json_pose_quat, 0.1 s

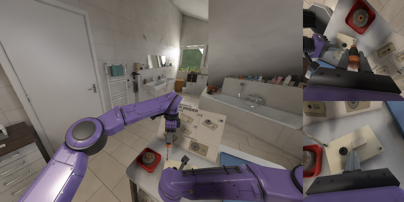R 487 -41 56, 65 -21 -73, -32 -95 -1, 0. L 569 26 212, 0 0 -100, 100 9 0, 29. Base. Camera 138 21 591, 90 21 -38, 23 -97 0
{"right": {"position": [0.487, -0.041, 0.056], "rotation": [0.057, 0.918, -0.153, 0.362], "gripper": 0.000}, "left": {"position": [0.569, 0.026, 0.212], "rotation": [0.001, -0.675, -0.738, 0.000], "gripper": 0.029}, "base": [0.000, 0.000, 0.000]}

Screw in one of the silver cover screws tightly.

{"right": {"position": [0.488, -0.041, 0.046], "rotation": [0.057, 0.922, -0.152, 0.353]}, "left": {"position": [0.570, 0.026, 0.205], "rotation": [0.001, -0.633, -0.774, 0.000], "gripper": 0.000}}
